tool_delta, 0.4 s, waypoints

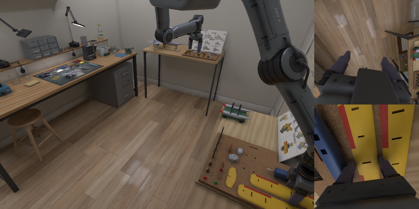R 544 672 394, 0 100 0, -49 0 -87, 70. L 299 390 1409, 0 100 0, 50 0 -86, 94. Base. Camera 1534, 1 55 84, 100 -1 0

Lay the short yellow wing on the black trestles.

R501500502500500501460 L500500500 B500500500
